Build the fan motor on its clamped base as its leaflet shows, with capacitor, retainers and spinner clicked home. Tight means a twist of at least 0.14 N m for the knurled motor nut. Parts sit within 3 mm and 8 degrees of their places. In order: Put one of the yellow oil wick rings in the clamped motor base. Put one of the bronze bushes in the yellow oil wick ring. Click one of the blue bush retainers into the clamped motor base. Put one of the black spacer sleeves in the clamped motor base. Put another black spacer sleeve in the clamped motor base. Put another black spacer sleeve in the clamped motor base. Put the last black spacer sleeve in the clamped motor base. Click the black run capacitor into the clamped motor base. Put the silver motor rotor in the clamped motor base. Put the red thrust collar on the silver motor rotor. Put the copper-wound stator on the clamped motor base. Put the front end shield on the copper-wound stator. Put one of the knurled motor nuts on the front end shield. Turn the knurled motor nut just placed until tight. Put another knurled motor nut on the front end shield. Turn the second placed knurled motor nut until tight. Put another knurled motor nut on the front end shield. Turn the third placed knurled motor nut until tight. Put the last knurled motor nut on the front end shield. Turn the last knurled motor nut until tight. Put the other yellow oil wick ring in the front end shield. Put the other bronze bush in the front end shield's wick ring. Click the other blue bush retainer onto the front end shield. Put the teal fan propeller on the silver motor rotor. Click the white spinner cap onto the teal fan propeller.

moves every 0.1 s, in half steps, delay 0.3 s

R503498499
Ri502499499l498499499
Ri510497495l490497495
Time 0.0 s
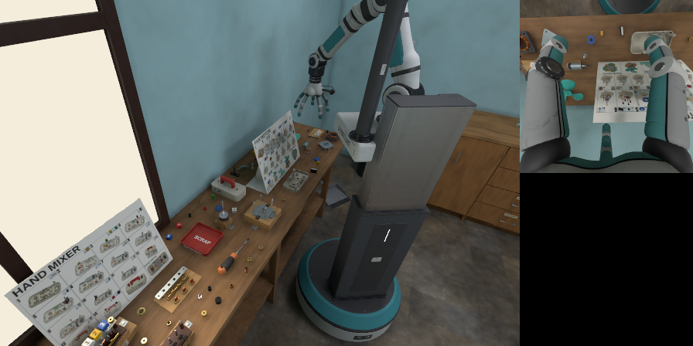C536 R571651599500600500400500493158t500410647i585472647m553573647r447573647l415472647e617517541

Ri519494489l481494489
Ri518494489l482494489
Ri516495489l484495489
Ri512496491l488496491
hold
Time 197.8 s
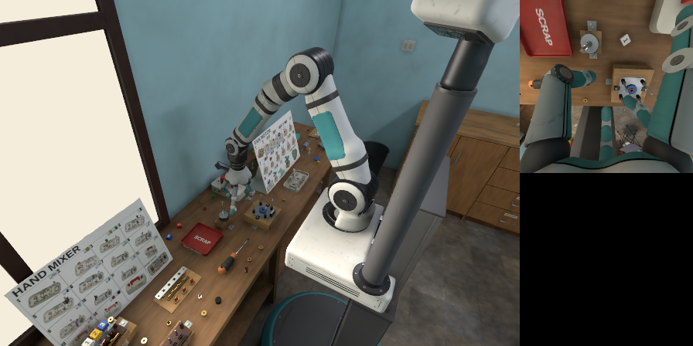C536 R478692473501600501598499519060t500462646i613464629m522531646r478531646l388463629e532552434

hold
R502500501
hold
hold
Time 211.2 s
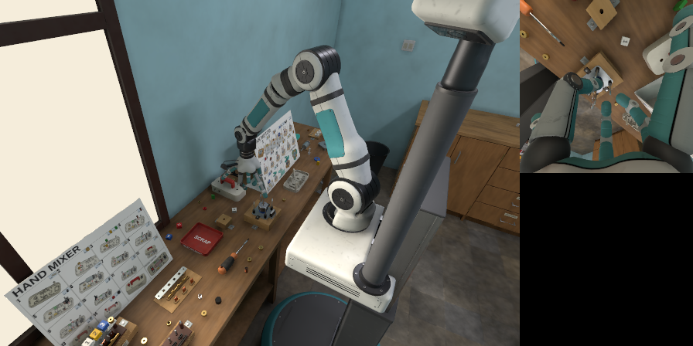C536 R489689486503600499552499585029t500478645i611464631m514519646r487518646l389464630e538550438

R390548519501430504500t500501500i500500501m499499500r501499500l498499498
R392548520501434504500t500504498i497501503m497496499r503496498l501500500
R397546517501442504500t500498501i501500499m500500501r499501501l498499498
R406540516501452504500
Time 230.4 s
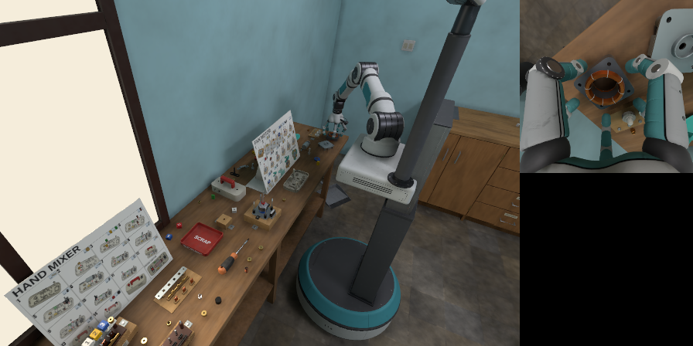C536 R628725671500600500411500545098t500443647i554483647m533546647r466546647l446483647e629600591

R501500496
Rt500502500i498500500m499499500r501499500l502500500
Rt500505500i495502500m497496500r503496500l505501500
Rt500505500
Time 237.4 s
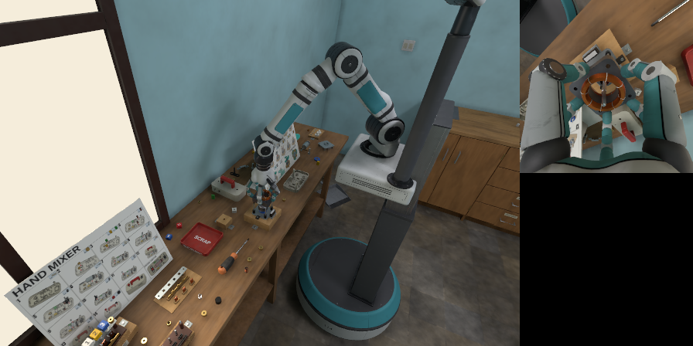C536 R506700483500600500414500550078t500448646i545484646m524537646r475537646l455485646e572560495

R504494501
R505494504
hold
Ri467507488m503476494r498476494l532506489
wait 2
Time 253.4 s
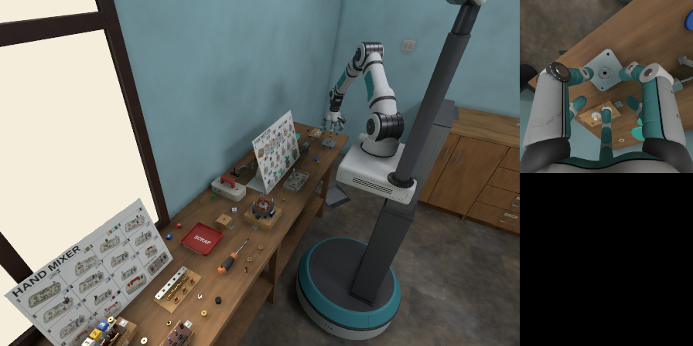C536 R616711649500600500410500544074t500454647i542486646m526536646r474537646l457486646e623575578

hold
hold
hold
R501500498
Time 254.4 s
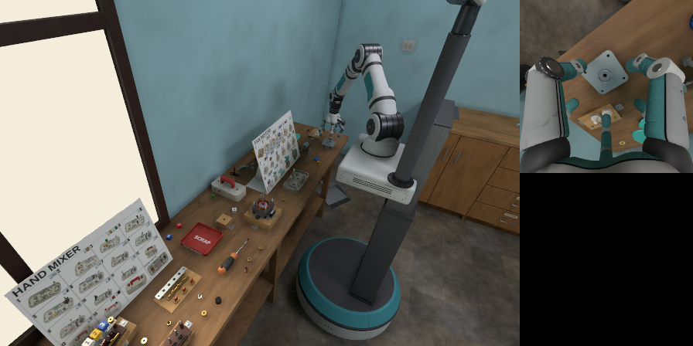C536 R617715649500600500410500544099t500442647i555482646m534547646r466547646l445482646e623578580

R501526498
R501522498
R501516498
R501512498
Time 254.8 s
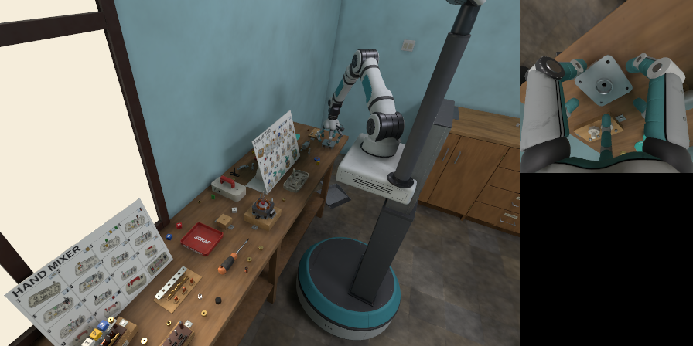C536 R616725649500600500410500544099t500442647i555482646m534547646r466547646l445482646e623584584

hold
hold
Rt500502500i498501500m499499500r501499500l502501500
Rt500505500i495502500m497496500r503496500l505502500
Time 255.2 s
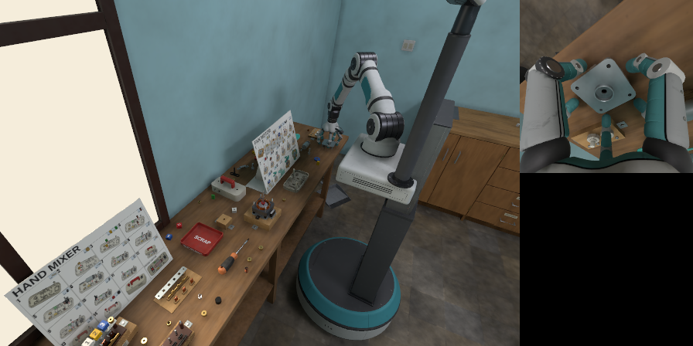C536 R616730649500600500410500544099t500442647i555482646m534547646r466547646l445482646e622587585

Rt500505500
Rt500505500i495502500m497496500r503496500l505502500
Rt500505500i495501500m497496500r503496500l505501500
Rt500505500i495501500m497496500r503496500l505501500
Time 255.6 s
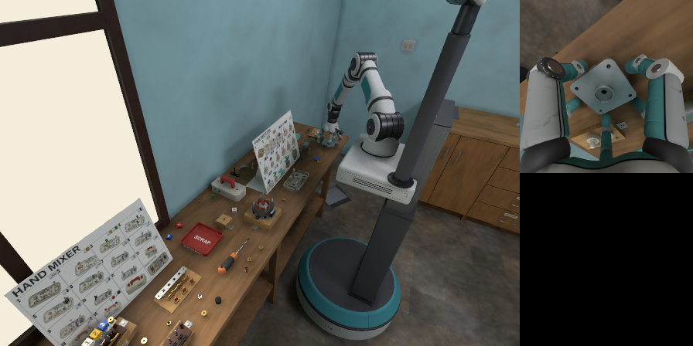C536 R616730649500600500410500544094t500445647i552483646m532545646r467545646l448483646e622588585

Rt500499500i496501500m500500501r501500500l505501500
Rt500499500i499500500m501500500l505502500
Rt500503500i498501500m498497500r501498500l502501500
R501498496t500507499i493502499m495493499r504493499l506502499
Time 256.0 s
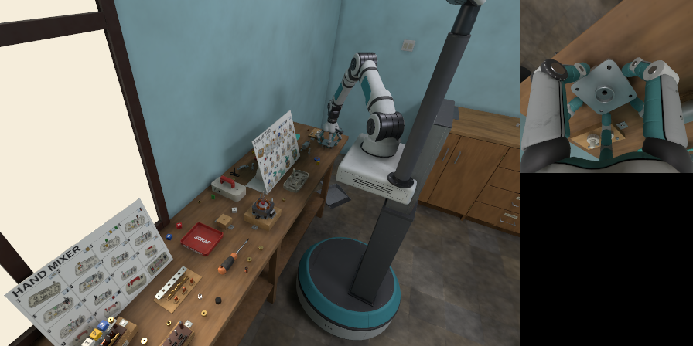C536 R616730649500600500410500544087t500448647i547484646m530542647r470542647l453485646e622588585

Rt500508498i490503498m494491498r506491498l509503498
hold
Rt500507499r504493499
Ri492502499m497493499
hold
R501496498
R501490498
R501482498m498493499r502493499
R501470498
R501464496
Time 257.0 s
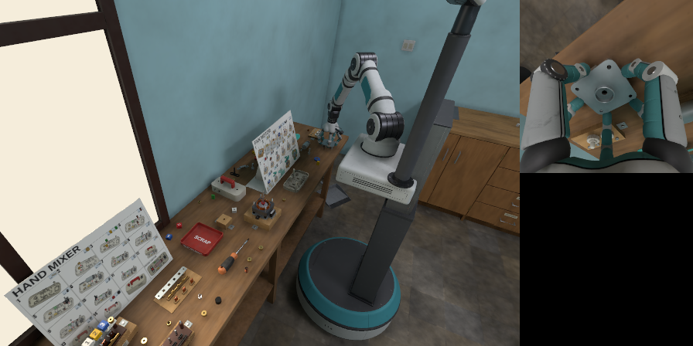C536 R616730649500600500410500544084t500449647i546485646m528541646r472541646l454485646e622587585

R501462496
R501464496
R501476498
hold
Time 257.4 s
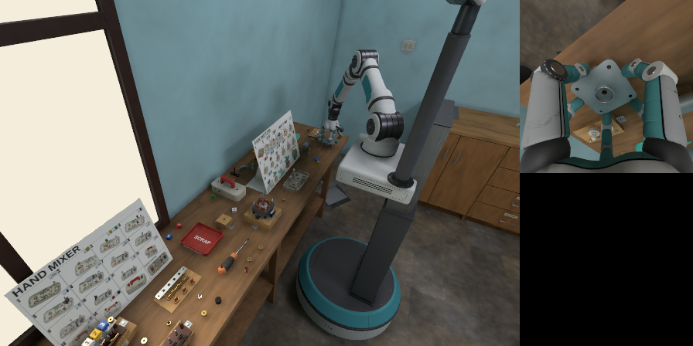C536 R616724649500600501410500544084t500449647i546485646m529540646r472541646l454485646e623584583

Rm498493499r501492499l509502499
hold
R501496498
R501488498
R501480498
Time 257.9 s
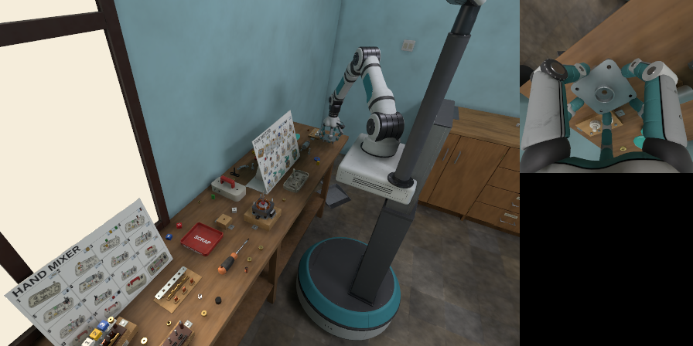C536 R617720649500600500410500544084t500449647i546485646m529540646r471540646l454485647e623581581

R499474497
R499470496i491501498m499493499l509502498
R499464496
R498454493
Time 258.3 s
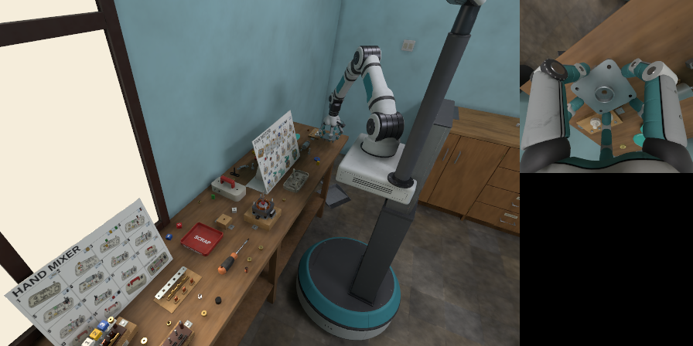C536 R617717649500600500410500544084t500449647i546485646m529540646r471540646l454485647e623579581

R490446480
R479442463
R461450436
R444464411
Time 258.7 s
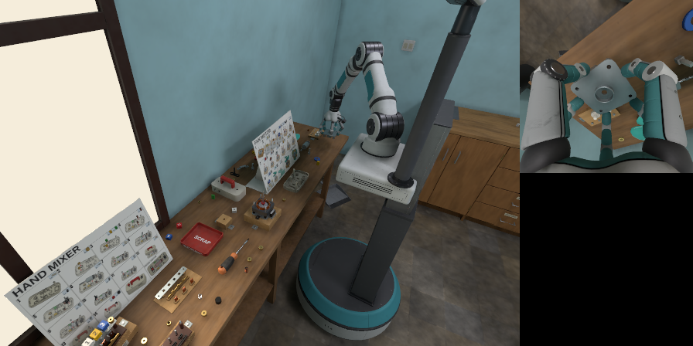C536 R616709648500600501410500544084t500449647i546484646m529540646r471540646l454485647e623574577

R435474399
R433480394497502501500
R432482390
R432482390m500493499r501493499
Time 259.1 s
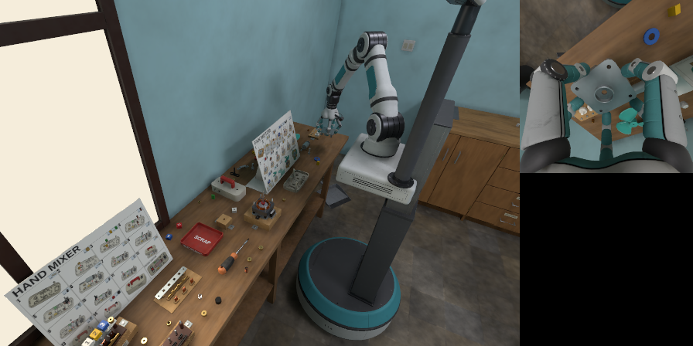C536 R606699633500600501410500544084t500449647i546484646m529540646r471540646l454485647e619563566

R432482392
R432482392500502500500
R432482392
R432482392
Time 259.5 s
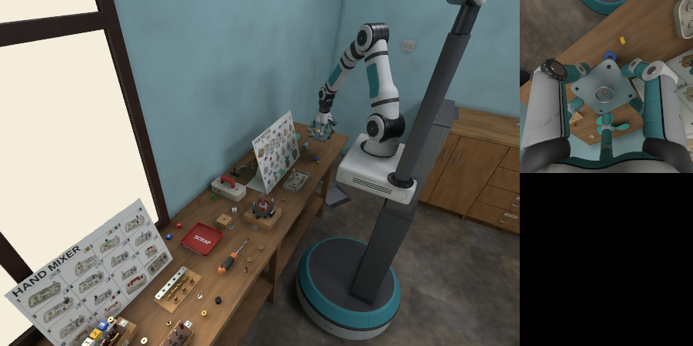C536 R590696609500600500411500545084t500448647i546484646m529540646r471540646l454485647e613553553

R431482394497502501500
R433482394
R433482394
R431482394
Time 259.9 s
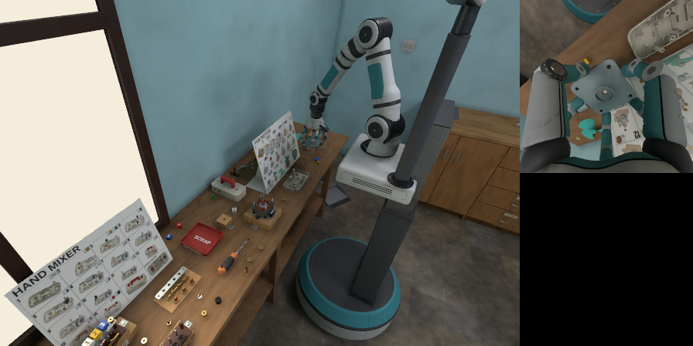C536 R574692585501600501411500546084t500448647i546484646m529540646r471540646l455485647e608547538

R431482394497502501500
R431482394
R431484394
R431482394499502502500
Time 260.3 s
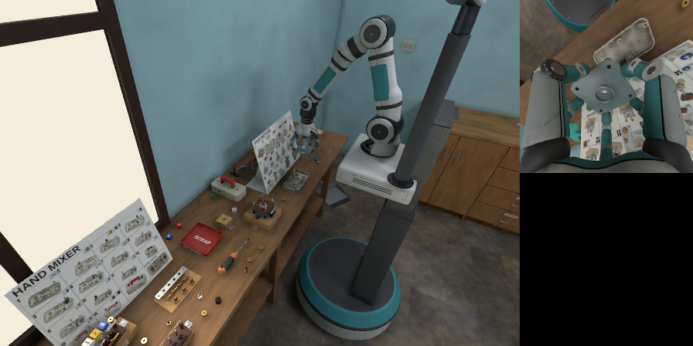C536 R559688561501600501412500547084t500448647i546484646m529540646r471540646l455485647e606543526

R431480394
R431482394
R428482395
R428482395497502503500
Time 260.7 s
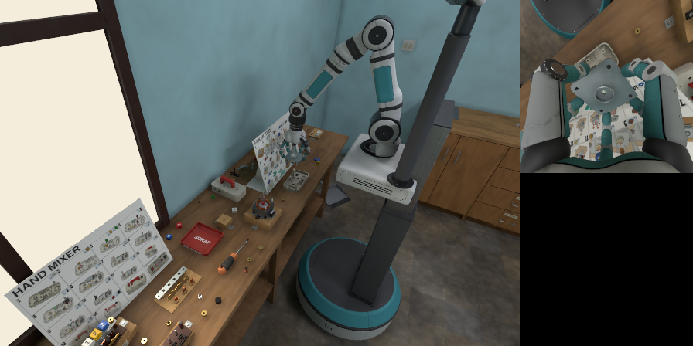C536 R543685537501600502413500549084t500448647i546484646m529540646r471540646l455485647e603543516

R431482394
R431482394
R430482396
R433486399498502499500
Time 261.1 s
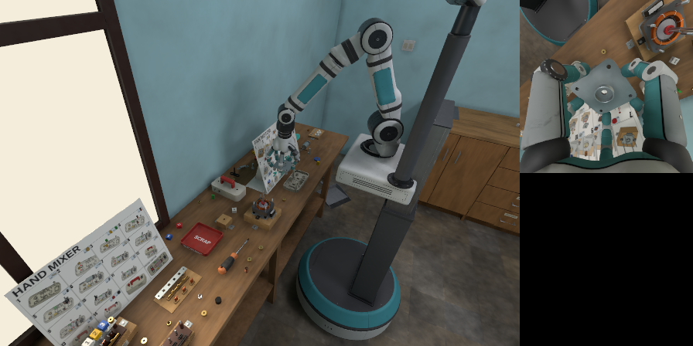C536 R527681514500600501413499550084t500448647i546484646m529540646r471540646l455485647e598544509

R443502413
R455520434497500501500m500495499r500493499l510501497
R472536459
R486544480l509501498
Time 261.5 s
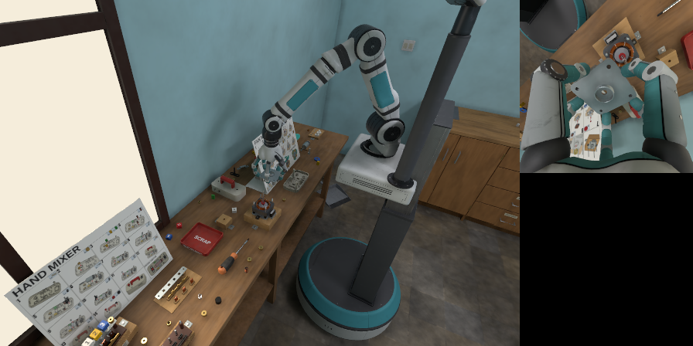C536 R512679491500600501414500550084t500448647i546484646m529540646r471540646l455485647e589548501

R496540492
R501530498
R502516501
hold
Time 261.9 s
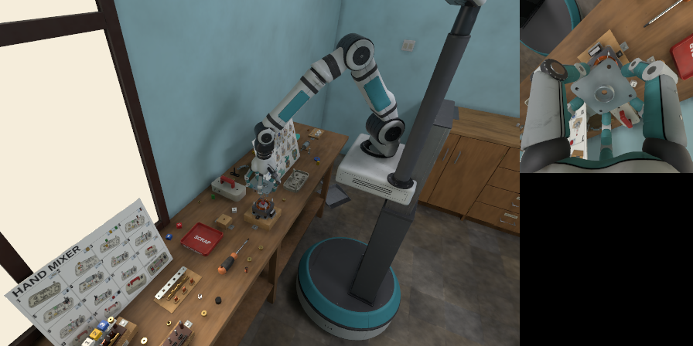C536 R507687483500600501414500550085t500448647i546484646m530540646r471540646l455485646e580554497

hold
R504496501
hold
hold
R503498503
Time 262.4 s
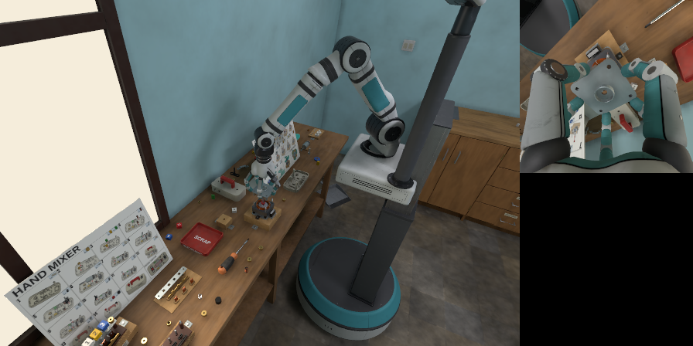C536 R506691482500600500414500550085t500448647i546484646m530540646r471540646l455484646e577556496

R505498504
hold
hold
hold
R499498502
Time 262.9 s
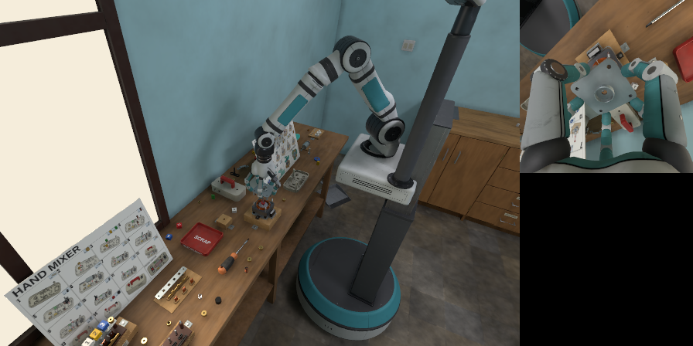C536 R507691483500600500414500550085t500448647i546484646m530540646r471540646l455484646e578555496

R499502504
R499504502
R502506501
R504508501
R504510501
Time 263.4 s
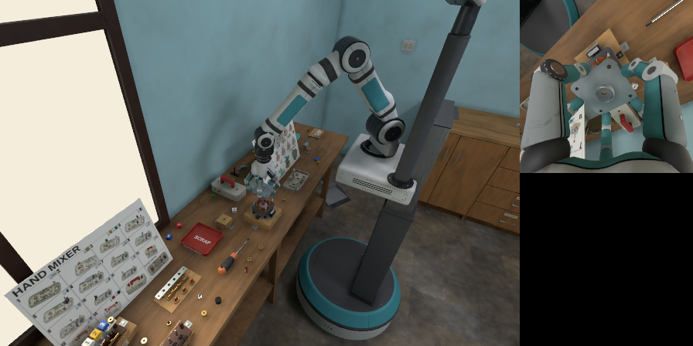C536 R506691483500600500414500550085t500448647i546484646m530540646r471540646l455484646e577556496

R502510501
R502508501
hold
hold
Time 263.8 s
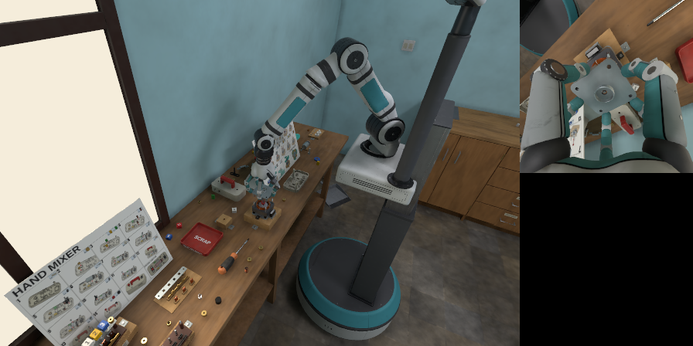C536 R506694483500600500414500550085t500448647i546484646m530540646r471540646l455484646e576557496

hold
R502500501
R502504501500502500500
R504510501
R504514499
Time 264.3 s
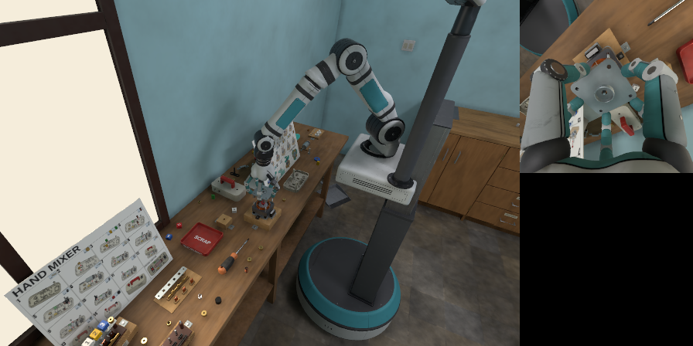C536 R506695483500600500414500550085t500448647i546484646m530540646r471540646l455484646e575557496

R503516499
R502516501
R504514501
R504512501
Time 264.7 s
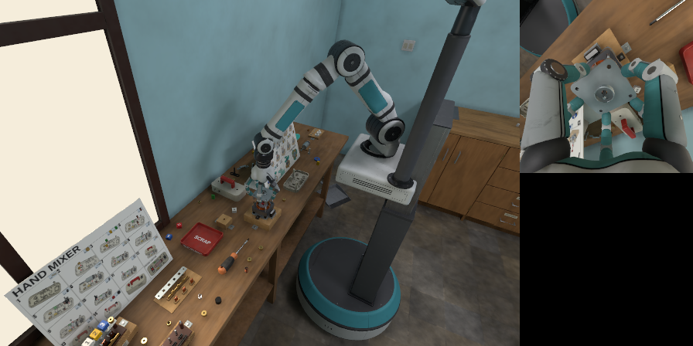C536 R506698483500600500414500551085t500448647i546484646m530540646r471540646l455484646e574559496

R502512501
R502512501
R502512501
R502514501
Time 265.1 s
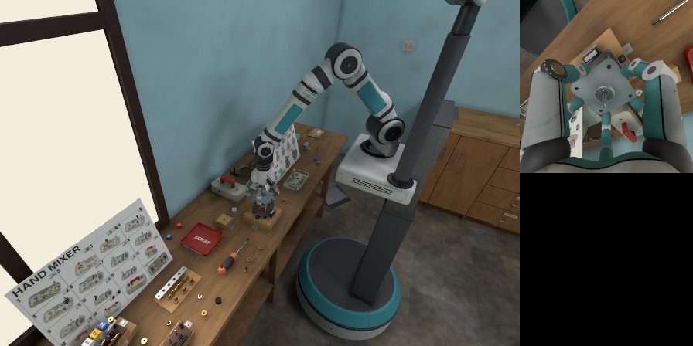C536 R506702483500600500414500551085t500448647i546484646m530540646r471540646l455484646e571560495

R504516501
R504516501
R502516501
R502514501t500506499i493501499m499496500r501495499l507501499
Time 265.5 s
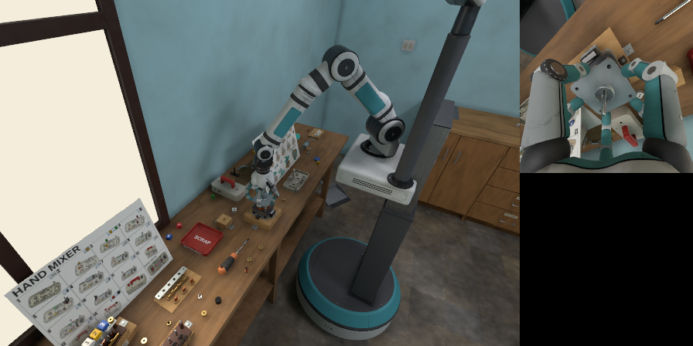C536 R506705483500600500414500551085t500448647i546484646m530540646r471540646l455484646e569562495

R502508501t500502500i498500500m500499500r500498500l502500500
Rt500499500i501500500m501500500r500501500l499500500
Rm501500500
Rt500499500i501500500m501501500r499501500
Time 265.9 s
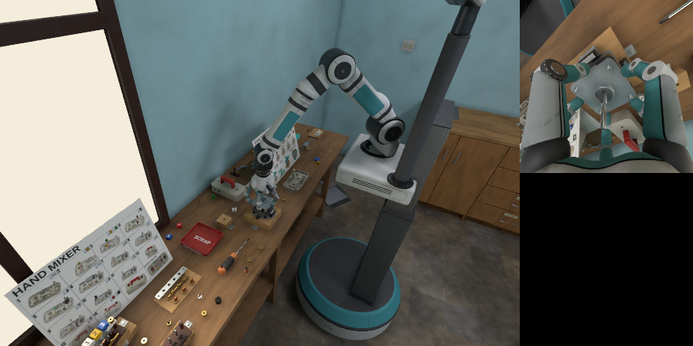C536 R506709483500600500414500551085t500448647i546484646m530540646r471540646l454484646e567565495

Rt500499500m501501500l499500500
Rt500497500i503499500m502503500r497502500l497499500
Rt500495500i506498500m503504500r496504500l493498500
Rt500497500
Ri504499500r498503500
hold
Rm501501500
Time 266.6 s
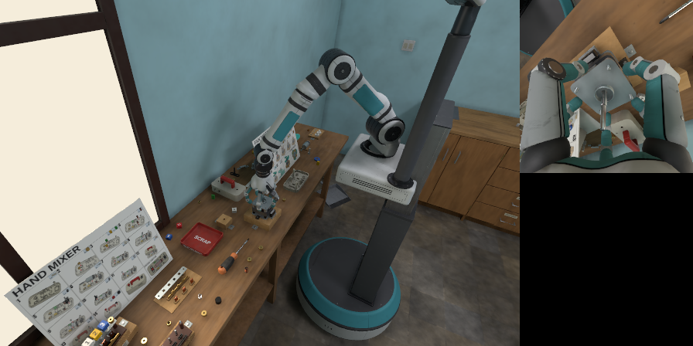C536 R506709483500600500414500551093t500444647i550483646m532543646r469543646l450483646e567565495

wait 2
R504484501
R504470501
R502458501
R503450499
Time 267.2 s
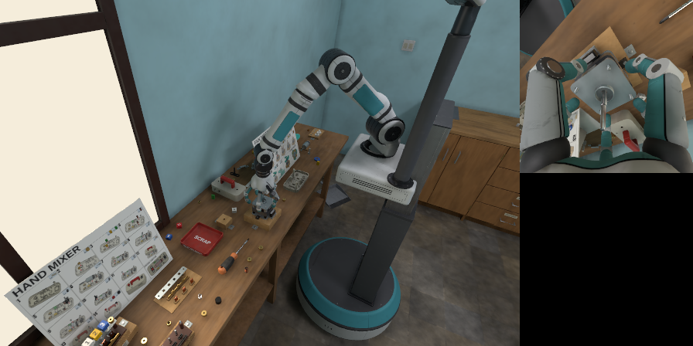C536 R506709483500600500414500551098t500442647i554482646m533546646r467546646l446482646e567565495

R504440499
R504432501
R502438501
R502450501
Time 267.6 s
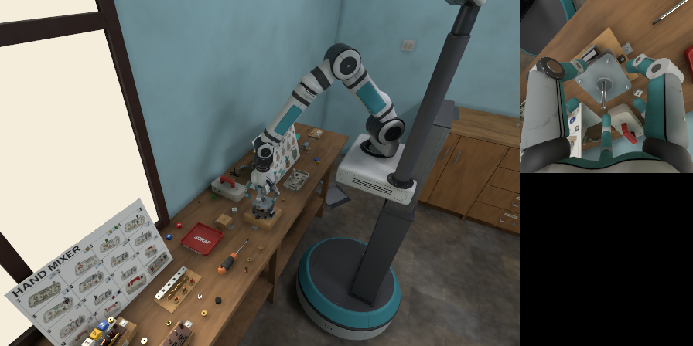C536 R506701483500600500414500551098t500442647i554482646m534546646r467546646l446482646e572560495

R502472501
R502490501
hold
hold
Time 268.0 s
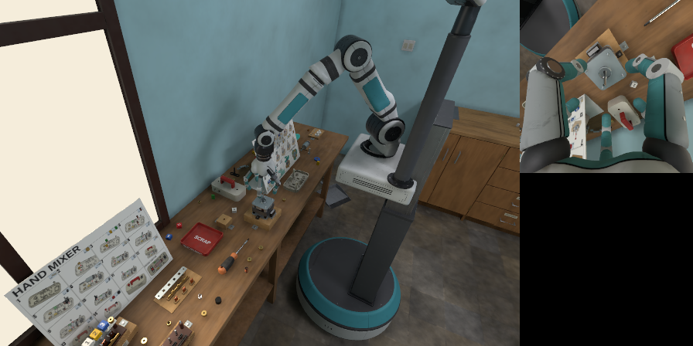C536 R506688483500600500414500551098t500442647i554482646m534546646r467546646l446482646e579554497

Ri501500500l499500500
R504498501t500496501i508498501m503504501r497504501l490497501
Rt500485502i525492500m509513502r491513502l473491500
Rt500476501i542486494m515521501r485521501l458487494
Rt500473499i544486487m514519500r486519500l455486484
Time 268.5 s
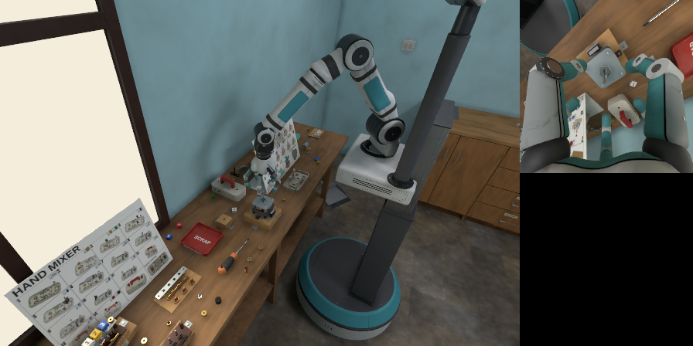C536 R506687483500600500414500551098t500442647i554482646m534546646r467546646l446482646e580554497

Rt500482498i528491488m511515498r489515498l474492488
Rt500491498i517495488l487496491
Ri509497492l491497492
Rt500500499
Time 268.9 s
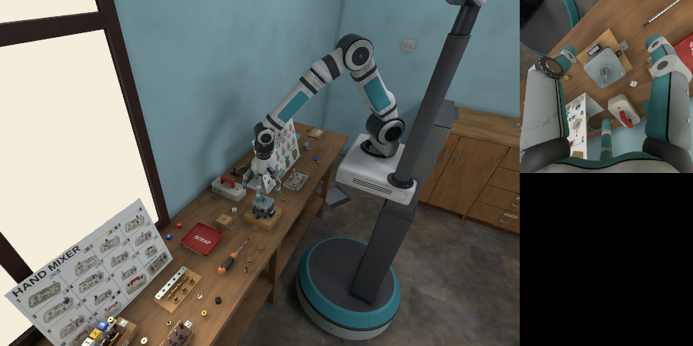C536 R506687483500600500414500551146t500418649i594469643m547565648r453565648l405469642e580554497

R503498497t500503500m499499500r501499500l495498496
R503500478500498500500t500506500i503499497m497496500r503496500
R501504454t500509500m495493500r505493500
R500506426500496500500t500510500m494492500r506492500
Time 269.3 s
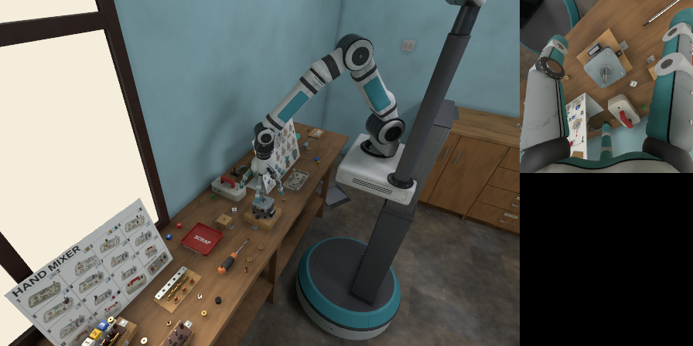C536 R506687483500600500414500551158t500410647i610464632m553573647r447573647l389464631e580554497

R501508405500494500500t500509500m494492500r506492500
R502510391499494502500t500507500m494492500r506492500
R501512382499492502500t500505499m494492499r506492499
R501524382498490499500t500505500m494492500r506492500
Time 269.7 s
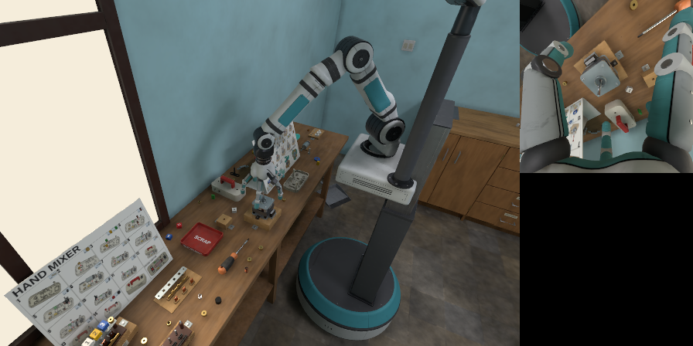C536 R506688473500600500413500549145t500420647i610464632m548565647r453565647l387463629e578556492

R500540394498490499500t500506500m494491500r506491500
R501566429497492501500t500507500m494491500r506491500
R502584465497492501500t500508500m493491500r506491500
R501576490t500508500m493491500r507491500
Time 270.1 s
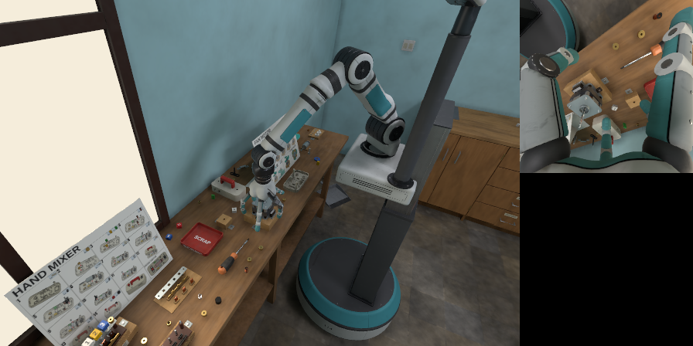C536 R506692447500600501410500544123t500428646i610464632m540555647r460555647l387463629e575562480

R502556501499498502500t500508500m493491500r507491500
R501528503499498502500t500508500m493491500r507490500
Rt500508500m493490500r507490500
Rt500509500m493490500r507490500
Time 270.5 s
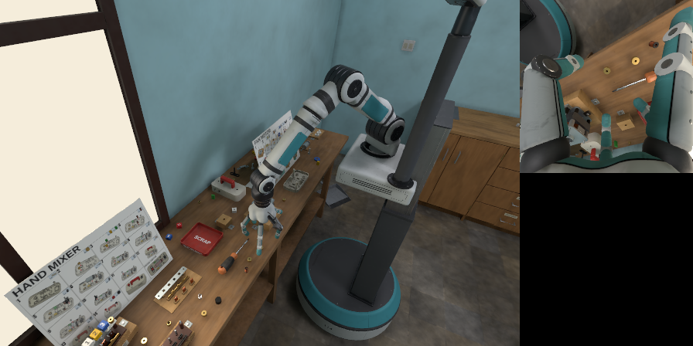C536 R505708437500600501408500539100t500437647i610464632m533545647r467545647l387463629e568573472

R504498501t500510500m493490500r507491500
Rt500511500m493490500r507491500
Rt500511500m493491500r507491500
Rt500511500m496495500r504495500
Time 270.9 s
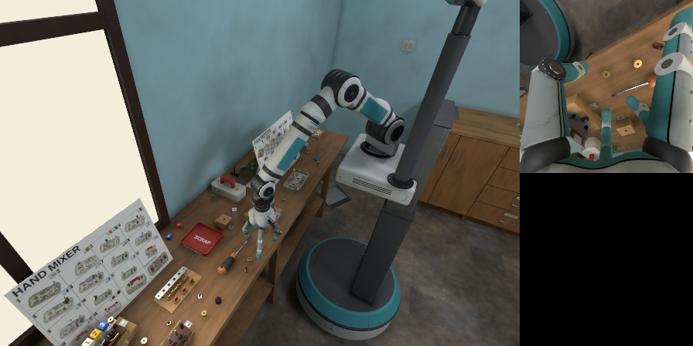C536 R505712437500600500408500538074t500448647i610464632m524534647r476533647l387463629e567575471

Rt500511500m496495500r504495500
Rt500511500m497496500r503496500
Rt500511500
Rt500503498i502499498m497496498r503496498l501500501
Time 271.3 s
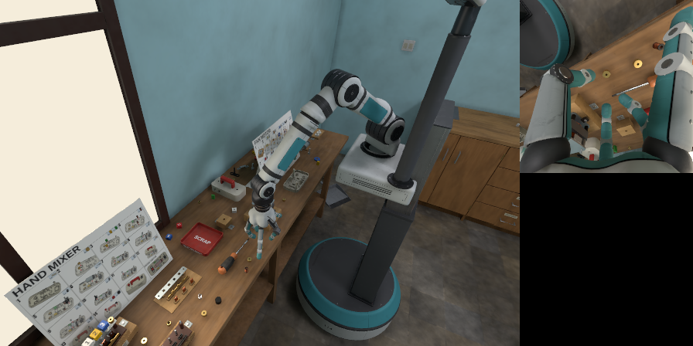C536 R505712437500600500408500538048t500462647i610464632m517523647r483523647l387463629e567575471

Rt500501500i503499497m500499500r500499500l501500500
R502504501t500501500m501501500
R502522501t500503501m501501500r499501500l499500499
R502540501i503499497l498499498
